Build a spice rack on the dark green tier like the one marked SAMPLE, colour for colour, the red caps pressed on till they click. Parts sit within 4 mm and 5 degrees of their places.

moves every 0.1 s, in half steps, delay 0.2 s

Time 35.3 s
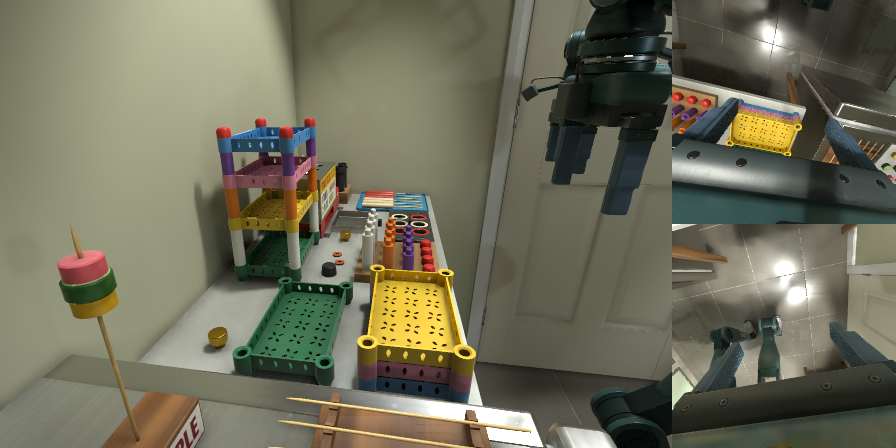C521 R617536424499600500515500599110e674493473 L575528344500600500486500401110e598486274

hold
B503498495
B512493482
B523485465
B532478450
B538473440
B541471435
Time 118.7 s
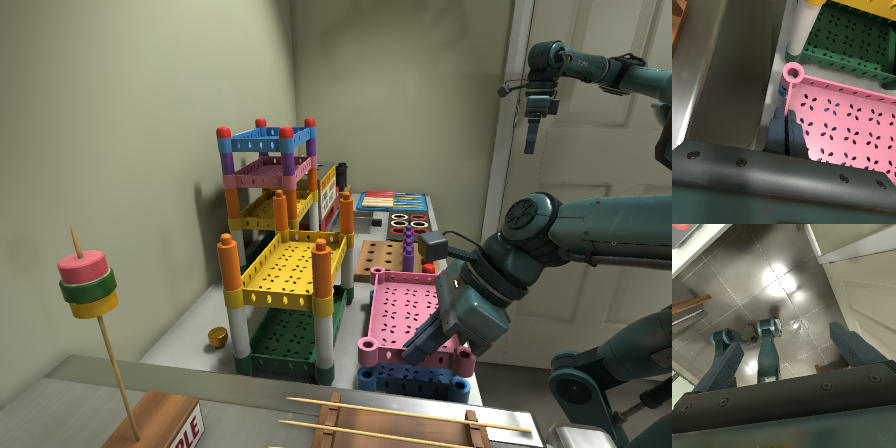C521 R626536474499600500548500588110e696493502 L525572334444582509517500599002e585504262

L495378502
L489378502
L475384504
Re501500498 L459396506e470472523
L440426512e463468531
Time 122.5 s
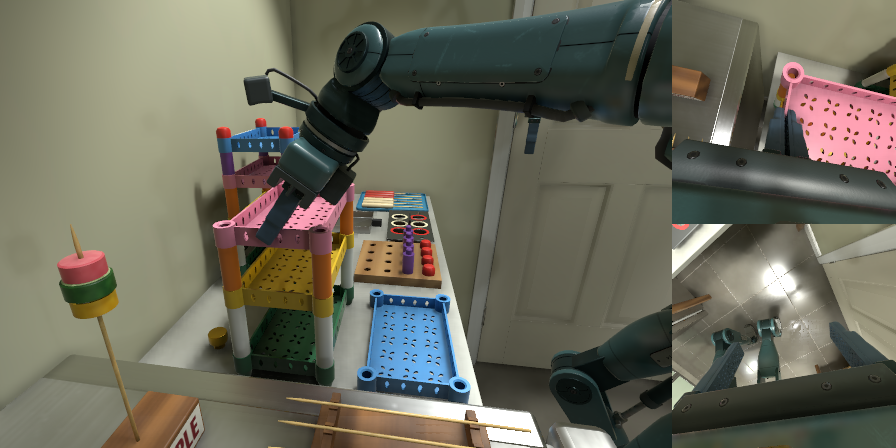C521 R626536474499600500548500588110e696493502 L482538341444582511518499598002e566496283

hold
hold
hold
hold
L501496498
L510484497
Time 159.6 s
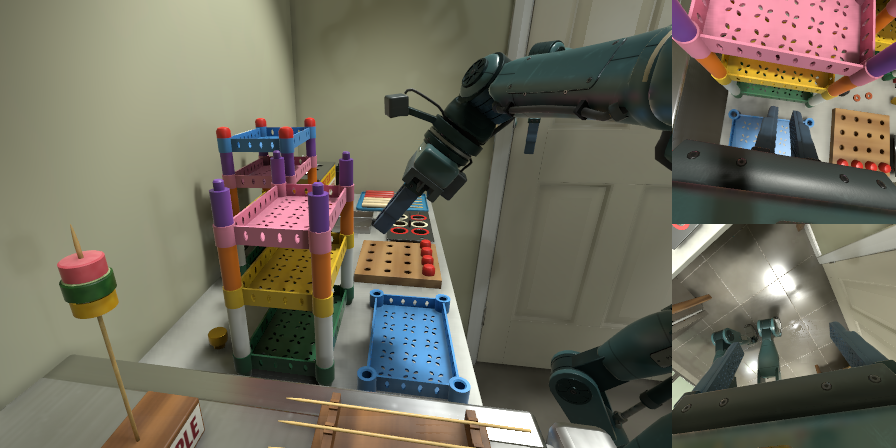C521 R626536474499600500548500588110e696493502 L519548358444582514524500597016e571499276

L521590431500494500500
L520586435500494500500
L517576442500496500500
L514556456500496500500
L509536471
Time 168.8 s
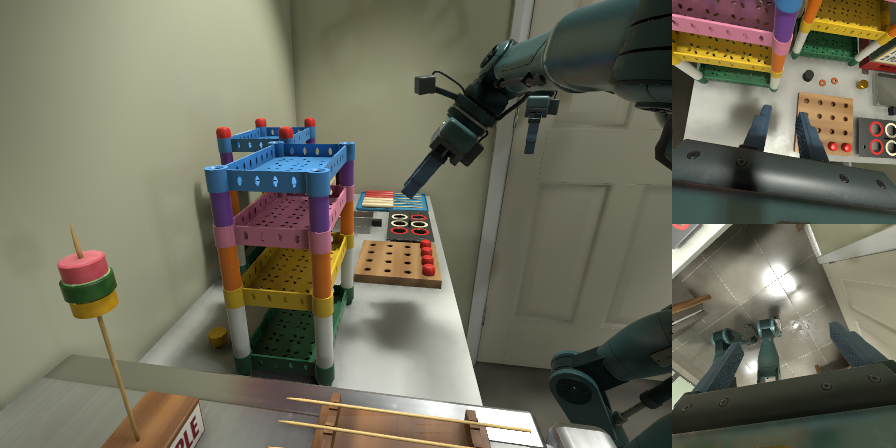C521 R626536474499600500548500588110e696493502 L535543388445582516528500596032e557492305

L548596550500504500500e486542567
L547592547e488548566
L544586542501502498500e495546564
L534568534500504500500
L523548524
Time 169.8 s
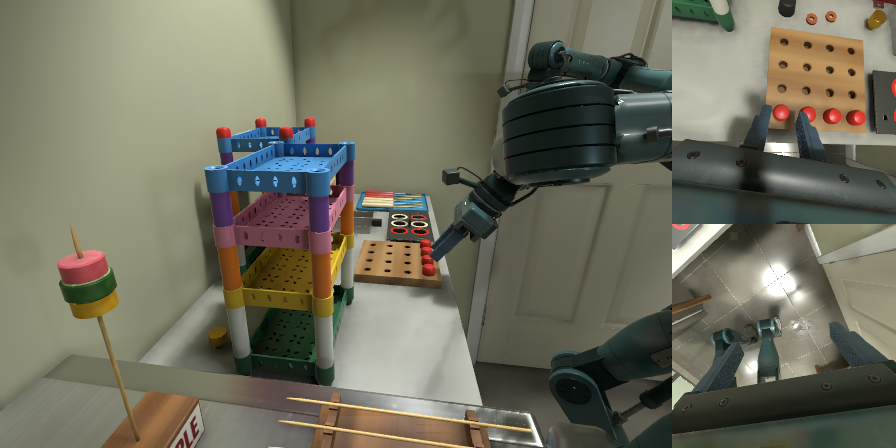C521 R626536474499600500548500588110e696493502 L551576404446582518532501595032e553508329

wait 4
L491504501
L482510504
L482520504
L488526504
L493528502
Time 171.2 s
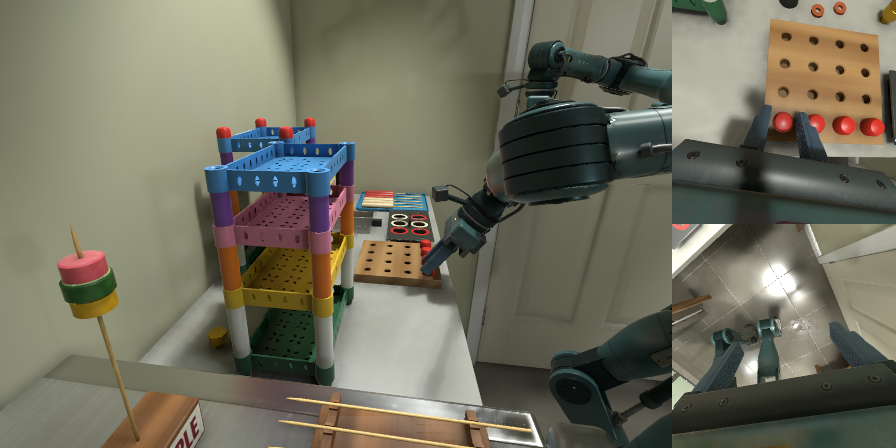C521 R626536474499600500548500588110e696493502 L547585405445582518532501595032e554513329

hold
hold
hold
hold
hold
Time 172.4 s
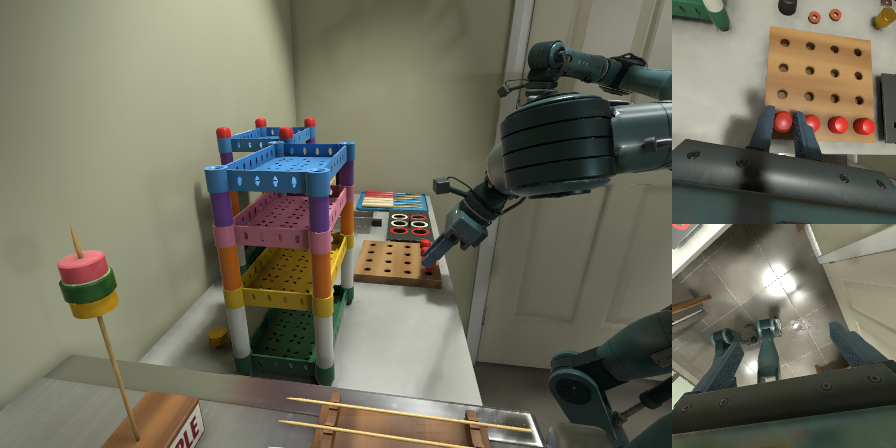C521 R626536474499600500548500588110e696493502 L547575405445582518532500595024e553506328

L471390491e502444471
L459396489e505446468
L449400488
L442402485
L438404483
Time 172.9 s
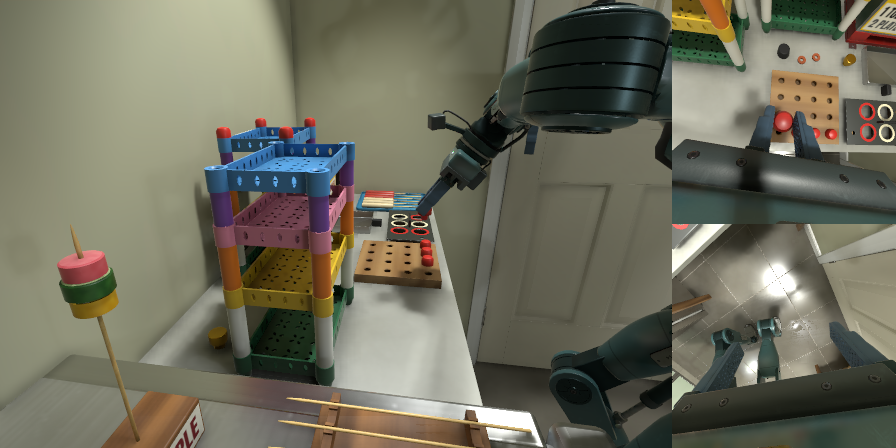C521 R626536474499600500548500588110e696493502 L540546404446582518532501595024e554491320

L437404485
L435408485
L432414483
L420426479
L408438477
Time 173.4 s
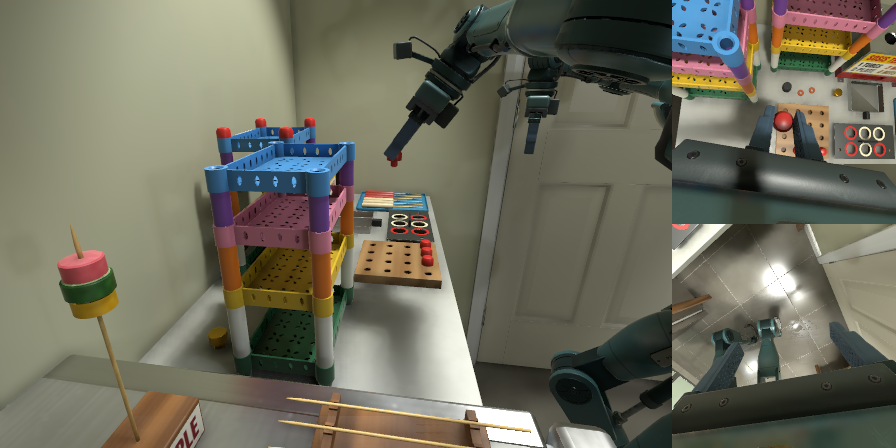C521 R626536474499600500548500588110e696493502 L523521399446582518532501595024e556483315

L398458475
L395474474e500494513
L400488476
L412496478
L433502484
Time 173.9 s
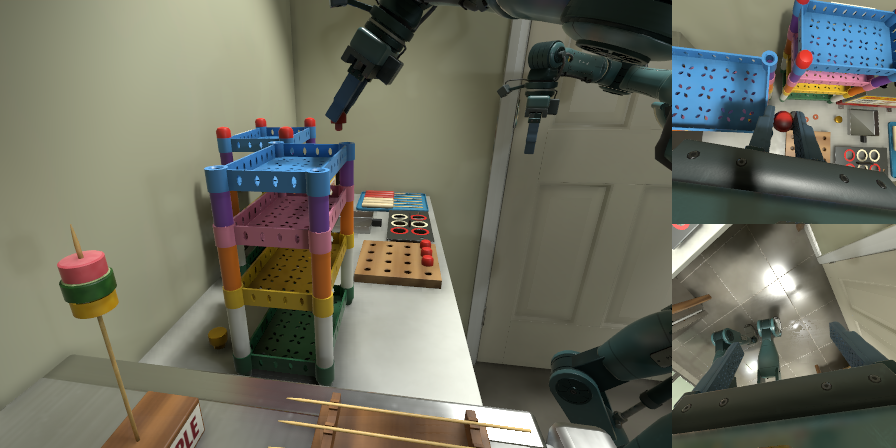C521 R626536474499600500548500588110e696493502 L496508392446582518532500595024e557481318

L457502490
L480502497
L494502500
hold
hold
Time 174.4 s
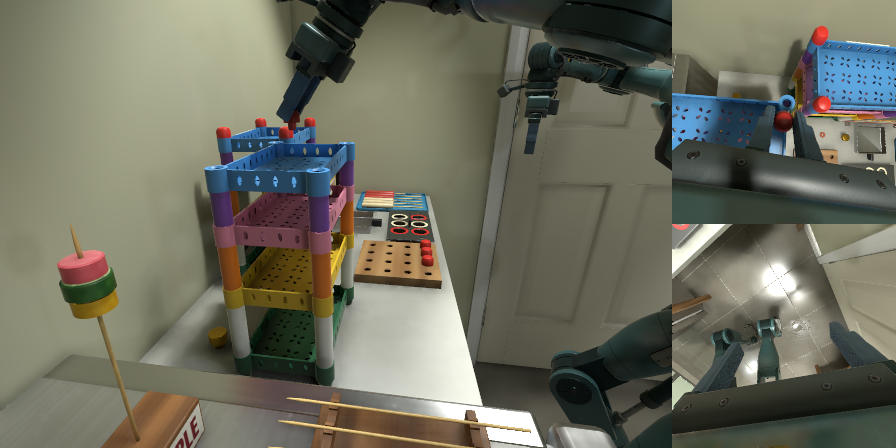C521 R626536474499600500548500588110e696493502 L483508389446582518532500595024e556482321

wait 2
L490500505
L477502511
L470506517
L472510517
L481516512
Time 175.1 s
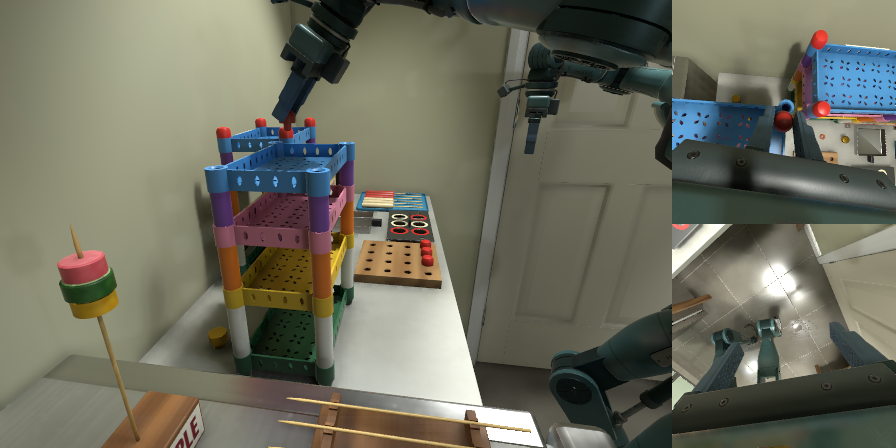C521 R626536474499600500548500588110e696493502 L480508391446582518532501595024e556482326

L487520506
L493520502
L498520499
L500520500
L500520500
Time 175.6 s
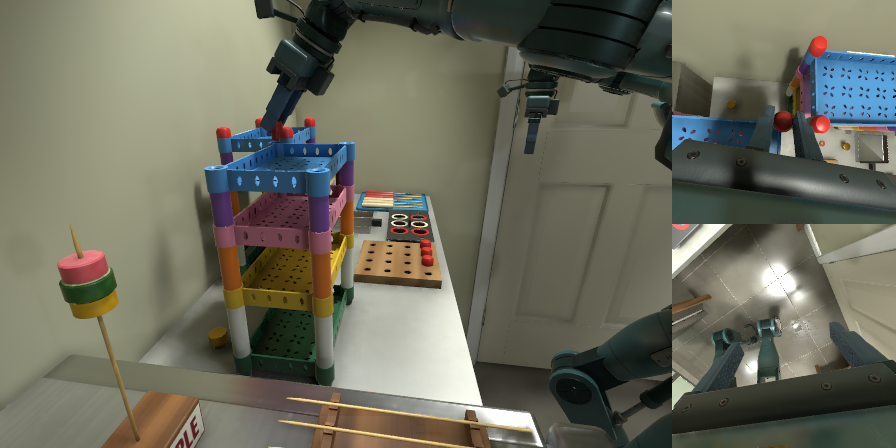C521 R626536474499600500548500588110e696493502 L476513393446582518532501595024e555485329

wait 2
L500504500
hold
L500506500
L498512499
L498520499
L497528501
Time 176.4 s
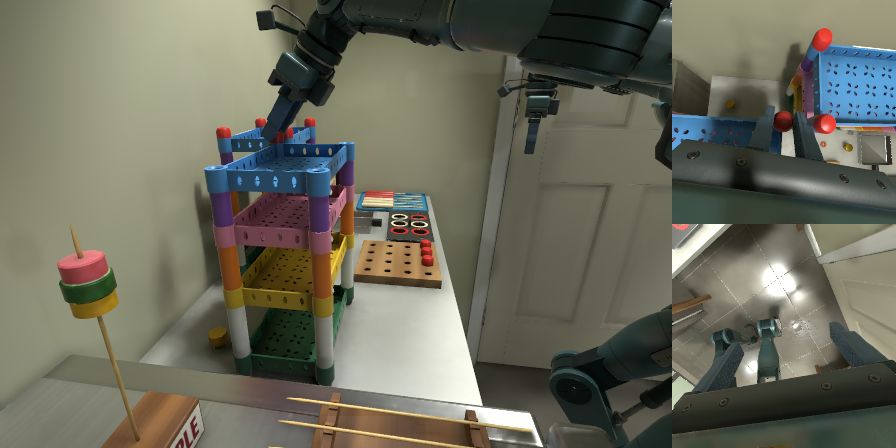C521 R626536474499600500548500588110e696493502 L476516393445582518532500595024e555486328

L496536500
L496536499
hold
L498524499
L498512499
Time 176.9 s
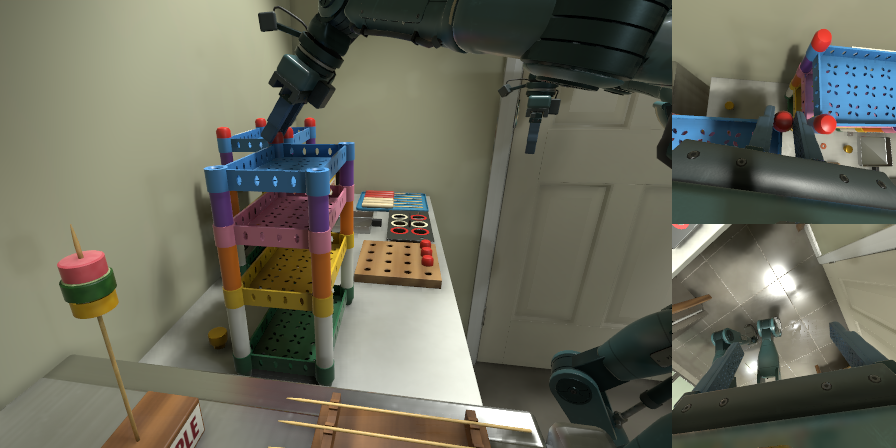C521 R627536474499600500548500588110e696493502 L476516393444580519532500595024e555487328

L498508499
L500504500
L500502500
hold
hold
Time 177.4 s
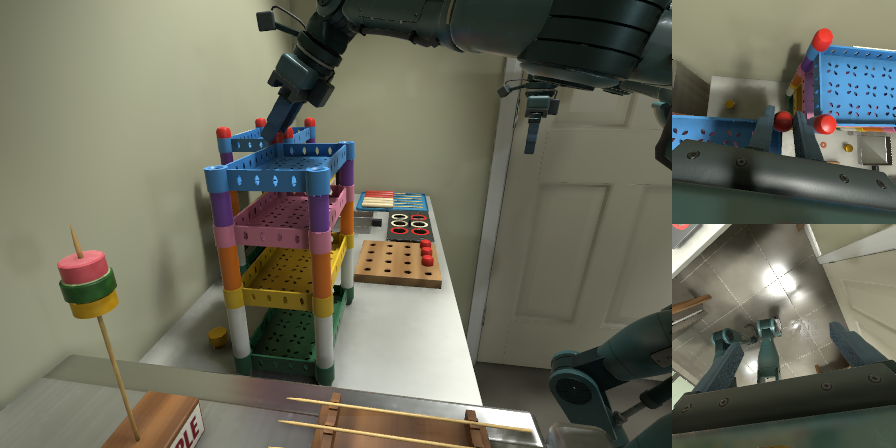C521 R626536474499600500548500588110e696493502 L476516393445582518532500595024e555486328

L502502501501500498510
L502502501501500498507
hold
L500498500
hold
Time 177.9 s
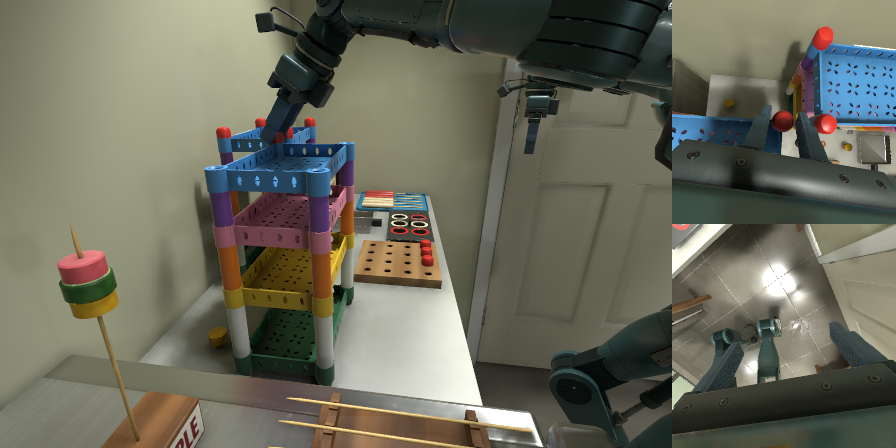C521 R626536474499600500548500588110e696493502 L476516393446582518532500595031e555486328

hold
L500496500
L500484500
L502470501
L509462503
L523462506
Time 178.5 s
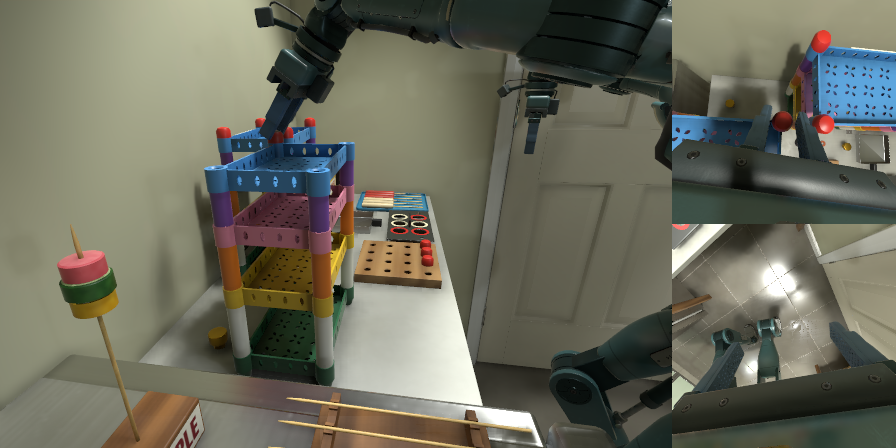C521 R626536474499600500548500588110e696493502 L476513393446582518532500595031e555485329

L548476514
L574492519
L593500526
L605504528
L610518530498500499500
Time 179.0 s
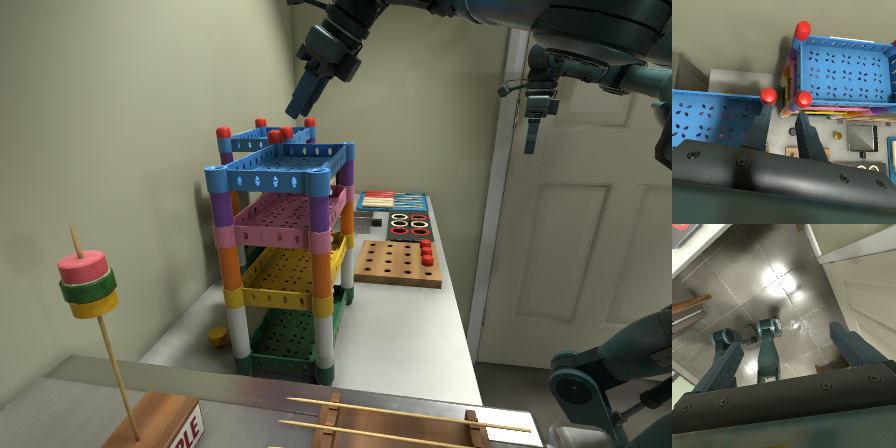C521 R626536474499600500548500588110e696493502 L492507398446582518532500595031e556481324

L606532531e502496488
L597552527e500502496
L587570524
L573588521
L563596519
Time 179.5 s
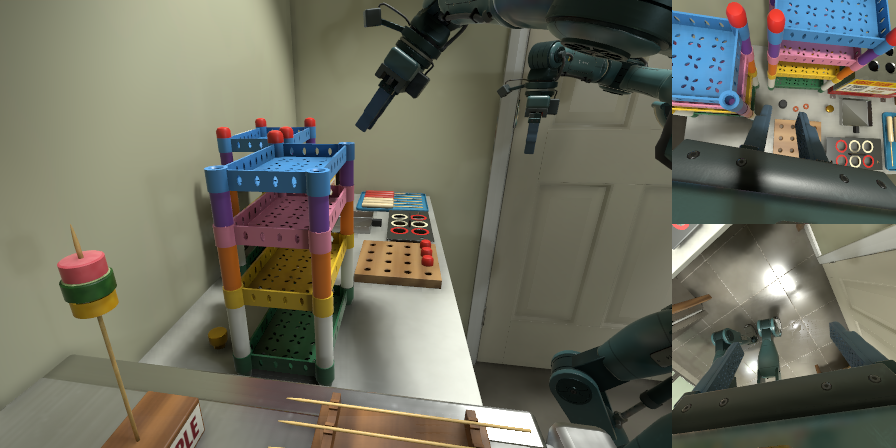C521 R626536474499600500548500588110e696493502 L519518405445582518532501595031e556482321

L560600518
L558600517
L556600516e494536528
L556600516e495538530
L556600516e496544533
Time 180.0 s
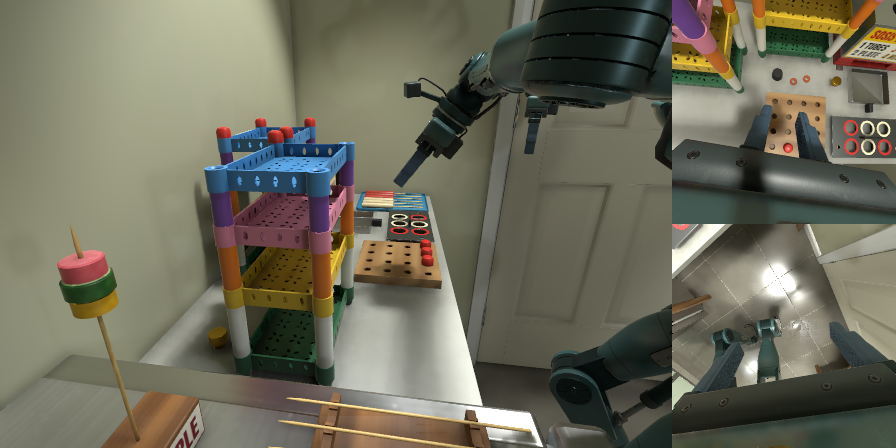C521 R626536474499600500548500588110e696493502 L536545410446582518532501595031e554492326

L554600516e499550538
L550592514e501548539
L546580513
L535560509
L521538506
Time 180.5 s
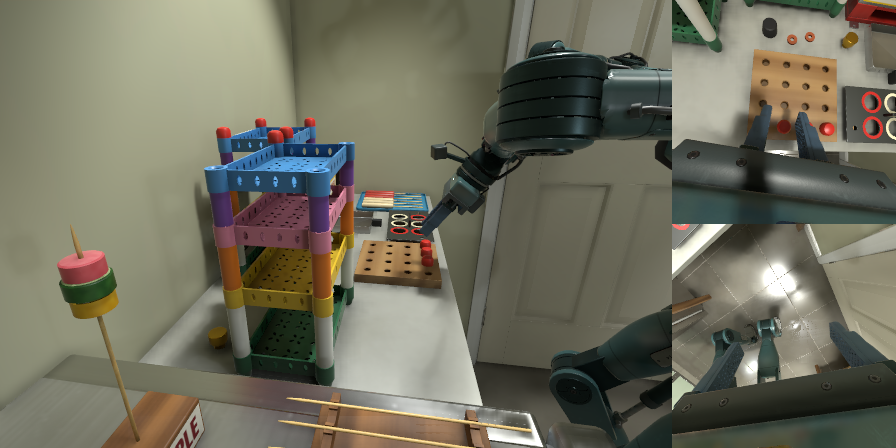C521 R626536474499600500548500588110e696493502 L550570414446582518532501595031e554504337

L509518503
hold
L500500500
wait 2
L492504504
L483510506
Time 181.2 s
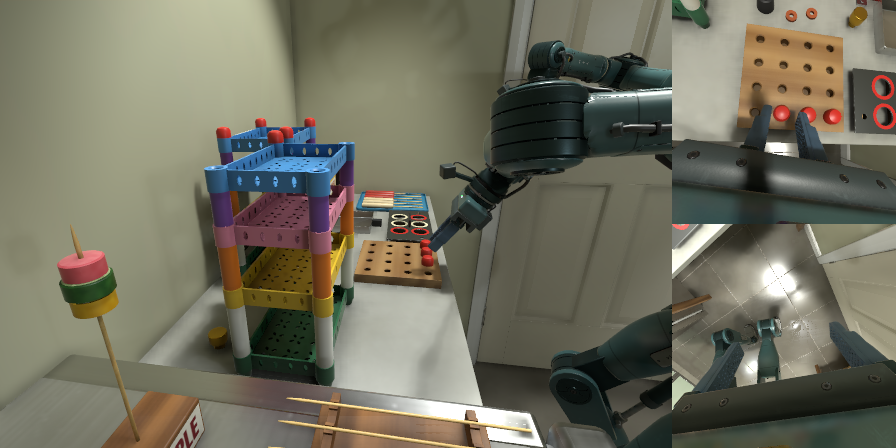C521 R626536474499600500548500588110e696493502 L553576415446582518532501595031e555508339

L483520505
L488528504
L493528502
L498526499
L500524500
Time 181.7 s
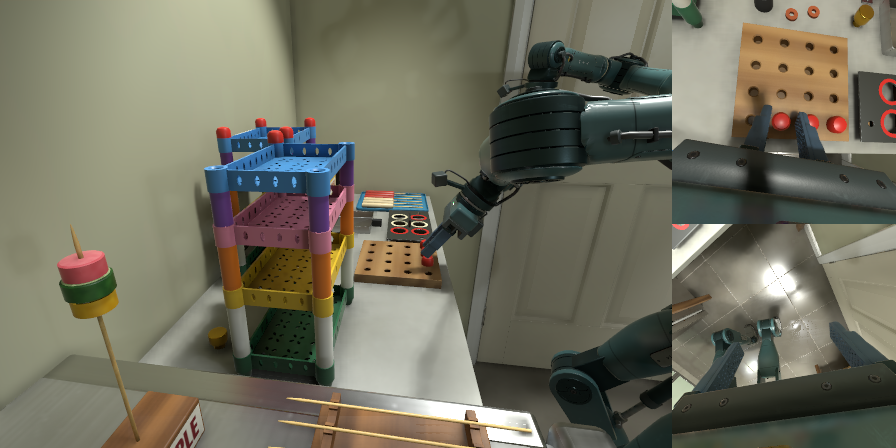C521 R626536474499600500548500588110e696493502 L549581416446582518532501595031e555511340

L500520500
L500510500
L500502500500500500469
hold
hold
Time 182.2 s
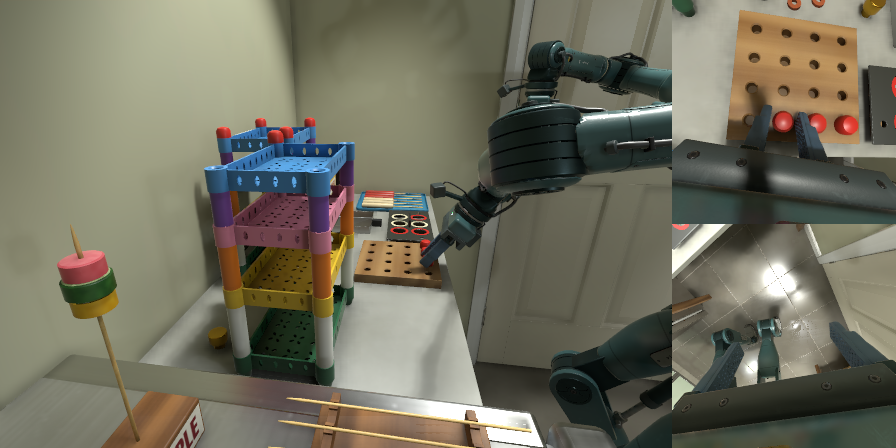C521 R626536474499600500548500588110e696493502 L549585416446582518532501595028e555513340

hold
L500500500
hold
L500498500
L500484500
L499464497e496474494
L491444490e493458485
L482428479
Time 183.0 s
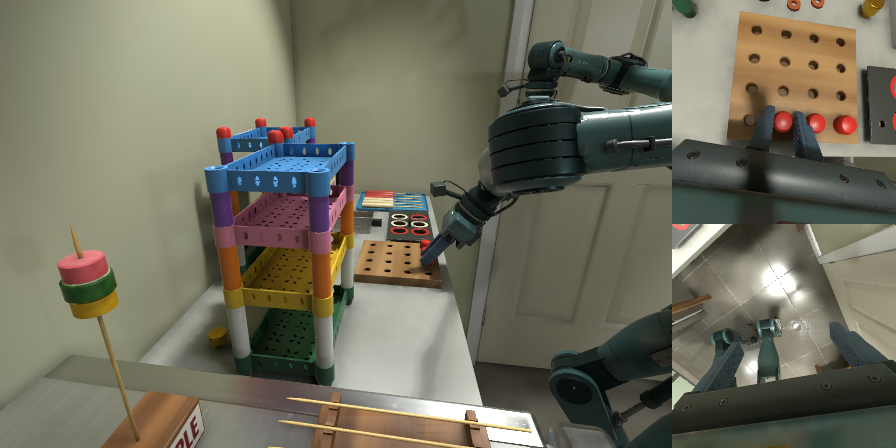C521 R626536474499600500548500588110e696493502 L549583416446582518532501595024e555511339

L468420460
L455418443
L447418436
L447418436
L447418436e512456415
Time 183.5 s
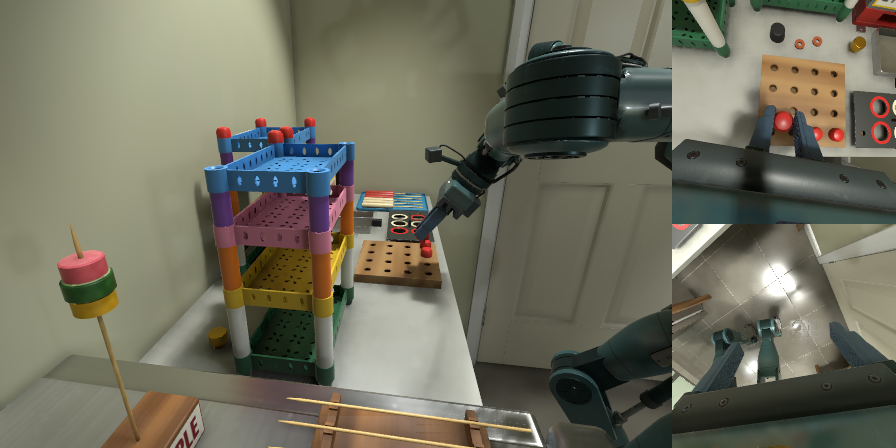C521 R626536474499600500548500588110e696493502 L541562405446582518532500595024e553498322

L446418433
L446418433
L446418433
L445418435
L447418436
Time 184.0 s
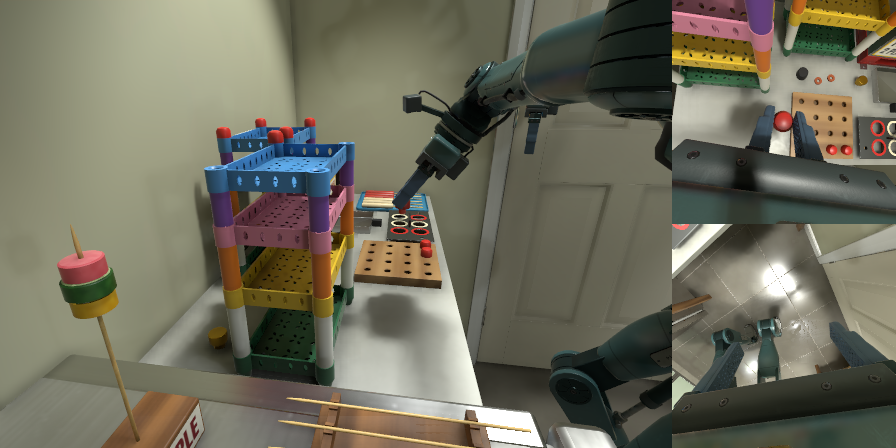C521 R626536474499600500548500588110e696493502 L526540387446582518532500595024e558490301

L445418435
L446418433e523482460
L446418433e520482469
L443420434e518484475
L434432431
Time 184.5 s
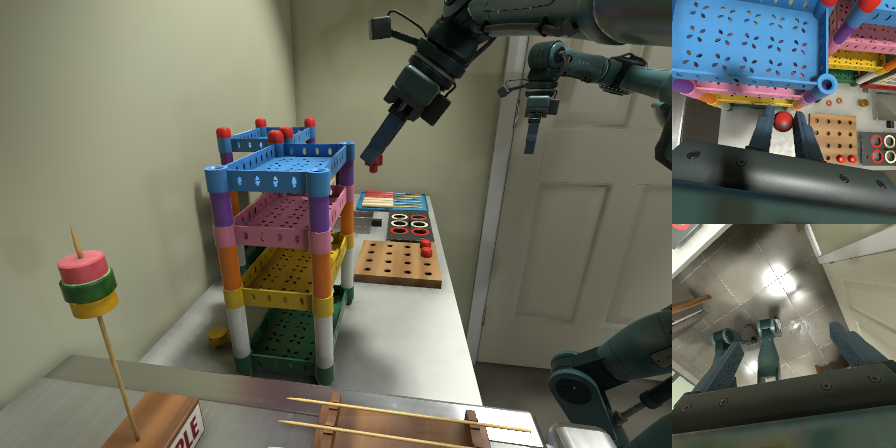C521 R626536474499600500548500588110e696493502 L512517369446582518532500595024e564485289

L426446430
L414470432
L407494434
L408516443
L419526453
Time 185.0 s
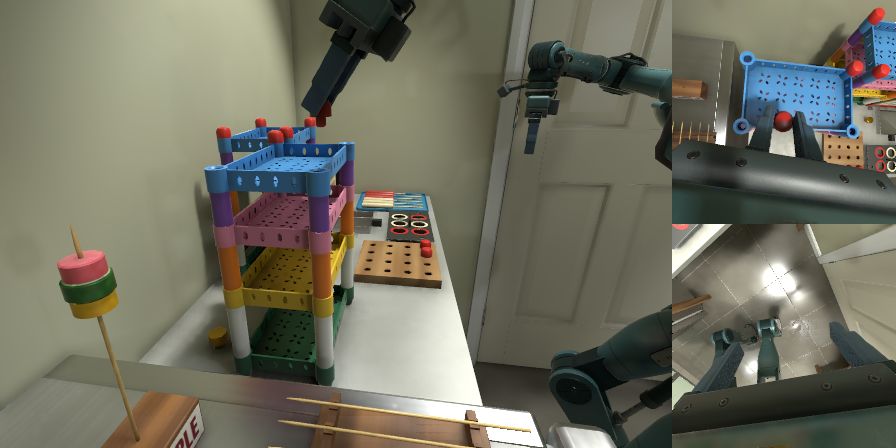C521 R626536474499600500548500588110e696493502 L491503351447583518532500595024e566484287

L439524469
L460516481
L481508493
L494502498
L500500500
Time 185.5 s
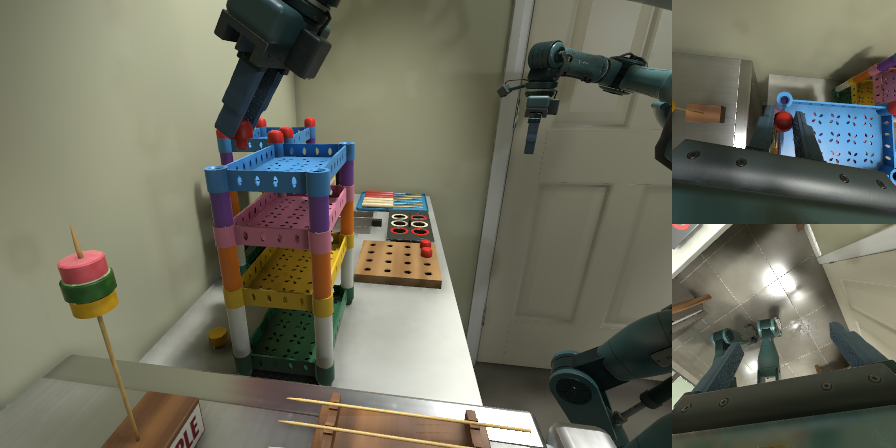C521 R626536474499600500548500588110e696493502 L475508341446582518532500595024e563486291

hold
hold
hold
L489500507
L477502511
L471508515
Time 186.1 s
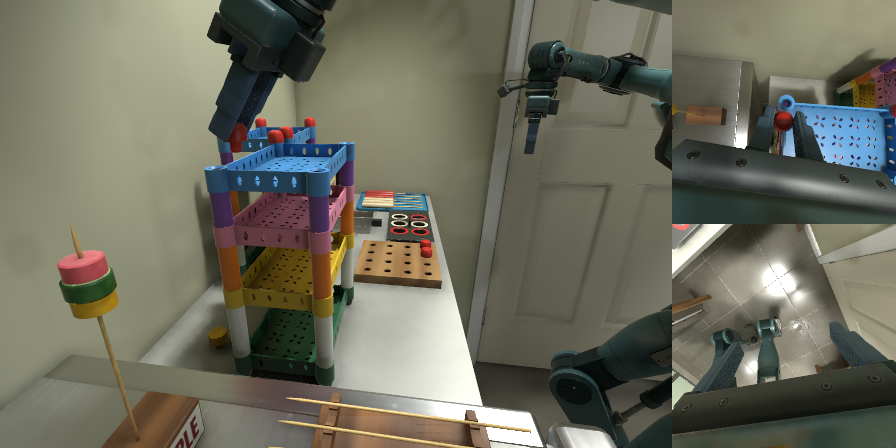C521 R626536474499600500548500588110e696493502 L474508341446582518532500595024e563486292

L470512517
L478516513
L487518506
L496520500
L498522499
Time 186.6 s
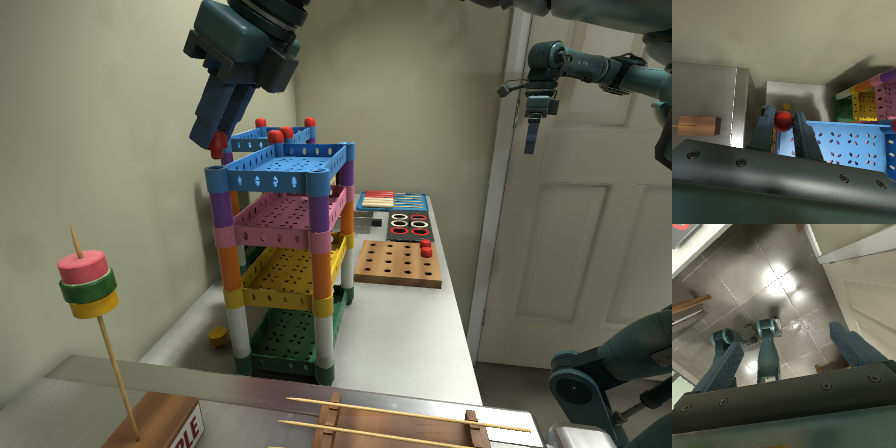C521 R626536475499600500548500588110e696493502 L467511344446582518532500595024e560487299

L500520500
L500518500
L500512500
hold
hold
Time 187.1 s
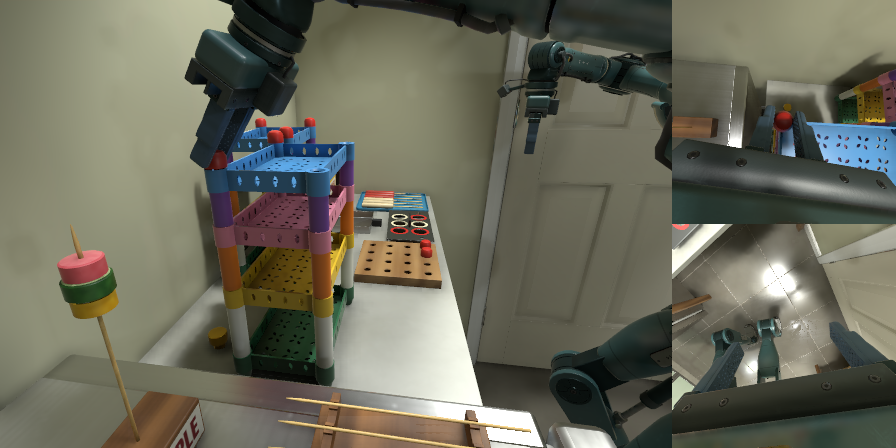C521 R626536474499600500548500588110e696493502 L467516344446582518532500595024e560489297

L500514500
L498522499
L497530501
L496536500e500504500
L496538499
L496534499
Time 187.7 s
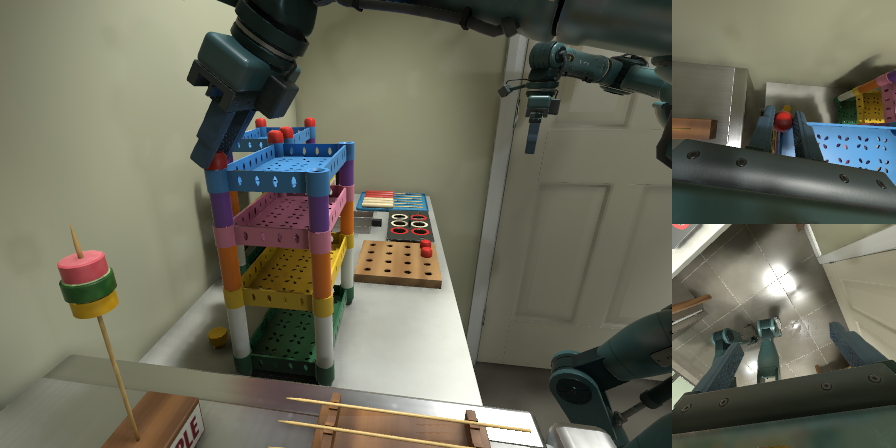C521 R627536474499600500548500588110e696493502 L467516345444581519532500595024e560489297

L498524499
L498514499
L500508500
L500504500
hold
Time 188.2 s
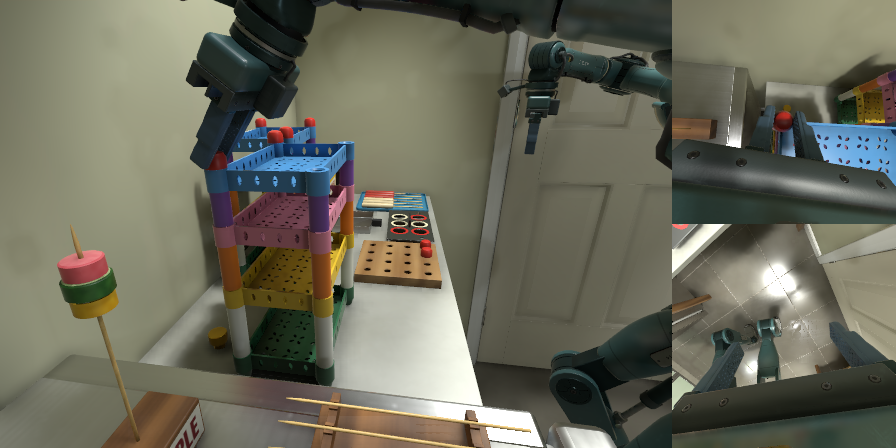C521 R626536474499600500548500588110e696493502 L467516345445581518532500595024e560488297

L500504500
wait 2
L500502500501500498510
L500502500501500498507
L500500500
L502496501
